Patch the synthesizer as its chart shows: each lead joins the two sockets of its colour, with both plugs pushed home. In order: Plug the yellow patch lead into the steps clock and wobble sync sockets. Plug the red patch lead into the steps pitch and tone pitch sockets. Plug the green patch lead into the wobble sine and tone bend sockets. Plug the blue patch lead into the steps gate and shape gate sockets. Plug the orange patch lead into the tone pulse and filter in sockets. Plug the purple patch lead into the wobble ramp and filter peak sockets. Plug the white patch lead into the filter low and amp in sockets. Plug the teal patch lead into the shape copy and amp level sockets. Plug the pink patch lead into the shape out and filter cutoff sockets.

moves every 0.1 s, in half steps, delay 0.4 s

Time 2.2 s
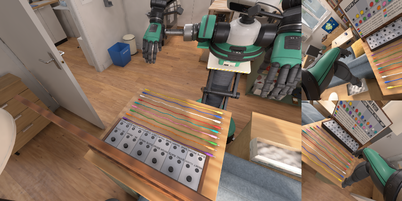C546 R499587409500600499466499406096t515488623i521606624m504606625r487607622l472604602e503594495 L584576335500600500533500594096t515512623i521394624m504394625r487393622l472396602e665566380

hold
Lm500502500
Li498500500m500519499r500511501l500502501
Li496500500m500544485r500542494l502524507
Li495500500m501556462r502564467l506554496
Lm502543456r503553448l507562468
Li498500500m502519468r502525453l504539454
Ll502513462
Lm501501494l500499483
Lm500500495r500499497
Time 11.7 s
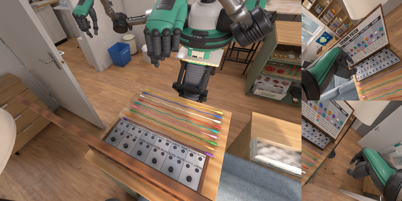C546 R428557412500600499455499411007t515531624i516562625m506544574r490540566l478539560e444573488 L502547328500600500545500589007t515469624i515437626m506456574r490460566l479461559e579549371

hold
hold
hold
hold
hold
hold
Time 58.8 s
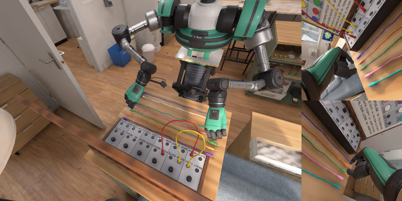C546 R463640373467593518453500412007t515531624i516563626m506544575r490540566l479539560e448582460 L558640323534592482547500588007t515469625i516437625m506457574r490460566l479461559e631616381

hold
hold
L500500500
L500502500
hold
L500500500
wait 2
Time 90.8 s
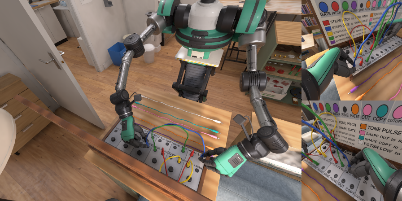C546 R482635315559579484471503404000t513537624i516557626m507544565r490542559l478541553e470584428 L541637299456581540565498576000t513464624i516443626m507456566r490458559l479459553e608611374

Lt501490497i502510496m500499498l500499499
Lt501489497i502511496r499499498
Lt501492498i501507498m500499498l500499499
R500500500 Lt501493498i500506498m499500500
Lm500501501r500501501l500501501
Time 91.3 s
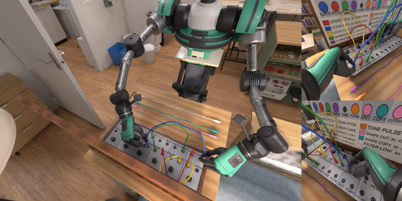C546 R482635315559579484471503404000t513537624i517556625m507545563r490543556l478542551e470584428 L541637299456581540565498576000t513464624i517443626m507456566r490458559l479459553e608611374

Rt501511497i501490497r500500499 Lt501492498i501508498
Rt501507498i501494498 Lt501491497i501509497
Rt500506498i500495498m500499501r500500501l501499501 Lt501493498i501507498
Rt501507498i501493498 Lt501492497i501508497
Rt501506498i501495498m500499502r500499502l501499502 L500502500t501493498i501507498
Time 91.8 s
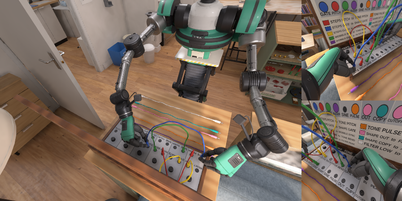C546 R482635315559579484471503404000t513537624i517556625m507545563r490543556l478542551e470584428 L541637299456581540565498576000t513464624i516443626m506456565r490458558l478459553e608611374

L499506502
Rt501507498i501493498 L499508502
R502500501t500506498i500494498 L499510502t500492498i501508498
Rm500500501r500500501 L500510500t500490497i501509497m500500499l501500499
L500512500t501489497i502510497m500499498r500499499l500499499
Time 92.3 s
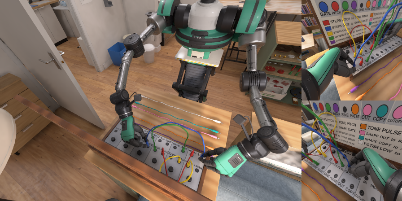C546 R482635315559579485471503404000t513537624i517557625m507544565r490542558l479541553e470584428 L541637299456581540565498576000t513464624i516443626m507456566r490458558l478459553e608611374

Rt502506498l500500501 Lt501488496i502511496r500499498l500499498
Lt501486496i502512496
Lt501486495i502513495m500500499
hold
hold
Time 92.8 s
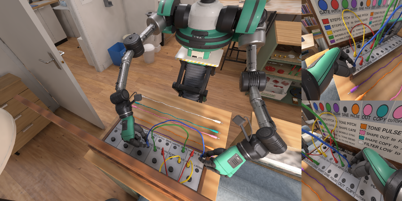C546 R483635315559579484471503404000t513537624i516557625m507544566r490542559l479541553e470584429 L541638299456581540565498576000t513464624i516444626m507455564r490457557l478459552e608612375

hold
L499506502
Lt501490497i501510497
L502502501504500506500t500497499i500503499
L503496499505500513500t500501500i500499500
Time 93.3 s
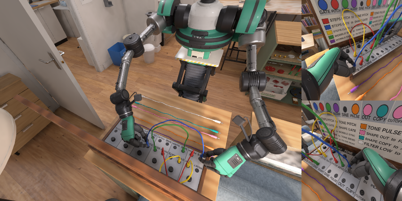C546 R483635315559579484471503404000t513536624i516557625m507544566r490542559l478541554e470584429 L541638299456581540565498576000t514463624i517444626m507455563r490457556l478458551e608612375

L500490500t500502500
L499484502t500502500i500499500
R499500502 L499482502t501502500i500498500
L498484504t501503500i500496500
hold
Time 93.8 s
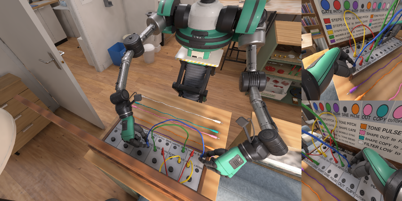C546 R483635315559579484471503404000t513536624i516557625m507544566r490542559l478541554e470584429 L541638299452577542566500576001t513464624i516442626m507455563r490457556l478458551e608612375

Lt500501500m500500502r500502502l500501501
Lt501500500i499499499m500500504r500501504l500501503
Rt500506499 Li499500499m500501504
L500498500t501497500i499505499m499501510r500501508l501502507
L500498500499498502500t501495500i500505500m499501508
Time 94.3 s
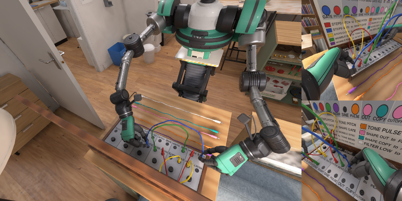C546 R482635315559579484471503404000t513536624i516557625m507544566r490542559l478541554e470584429 L540635300452577542565500576006t514468624i516438626m507455563r490458557l478459551e608612375

hold
Lt500496500i500505500
Lt500496500i501505500
L498502499t500498500
Rt501507498 L498504499t501496498i501504498
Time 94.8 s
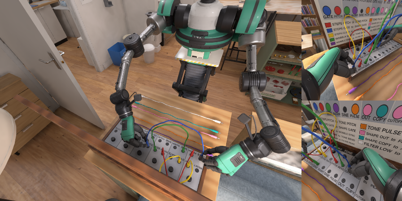C546 R482635315559579484471503404000t513536625i516557625m507544566r490542559l478541554e470584429 L540635300451577541565501576000t515465624i516442625m506457574r490460565l478461559e608612375

L500510500t501492497i501507497m500500497r500500497l501499498
L500514500t501488496i502510496
L500518500t500489496m500500497r500500497l501499497
L500522500i502511496m500500497r500500497
L498526499i501511496m500500497r500500497l500500498
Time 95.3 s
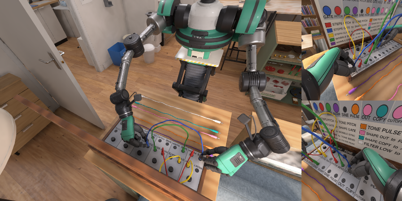C546 R482635315559579484471503404000t513536624i516557625m507544566r490542559l478541554e470584429 L540635300451577541565501576000t516463624i517445626m506457574r490460566l478461559e608612375

L498528499t499490497m500500497r500500497l500500498
L500528500t498493498i500507497m501500497r500500497l500500498
L501528498
L502526501
L501520503t497493498i500506498r500498500l500499500
